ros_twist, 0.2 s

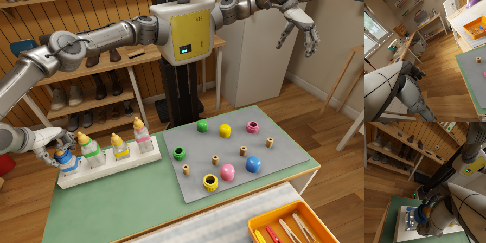R 485 -685 956, 0 0 -100, -81 59 0, 54, tips 13 16 134, 26 86 136, 7 87 135, -11 44 71. L 530 241 1096, 0 0 -100, -96 -29 0, 104, tips 9 10 133, 25 -112 135, 7 -113 135, -11 -113 131. Base. Camera 1024 -445 1413, -70 26 -66, 42 90 -9

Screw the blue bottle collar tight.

right_twist: {linear: {x: 0.000, y: -0.001, z: 0.001}, angular: {x: 0.02, y: 0.00, z: 1.97}}
right_gripper: {position: 0.054}
right_thumb: {thumb_x: 0.000, thumb_y: 0.000, thumb_z: 0.000}
right_index: {index_x: 0.000, index_y: 0.000, index_z: 0.000}
right_middle: {middle_x: 0.000, middle_y: 0.000, middle_z: 0.000}
right_ring: {ring_x: 0.000, ring_y: 0.000, ring_z: 0.000}
left_twist: {linear: {x: 0.000, y: 0.000, z: 0.000}, angular: {x: 0.00, y: 0.00, z: 0.00}}
left_gripper: {position: 0.104}
left_thumb: {thumb_x: 0.000, thumb_y: 0.000, thumb_z: 0.000}
left_index: {index_x: 0.000, index_y: 0.000, index_z: 0.000}
left_middle: {middle_x: 0.000, middle_y: 0.000, middle_z: 0.000}
left_ring: {ring_x: 0.000, ring_y: 0.000, ring_z: 0.000}
cmd_vel: {linear: {x: 0.000, y: 0.000}, angular: {z: 0.00}}
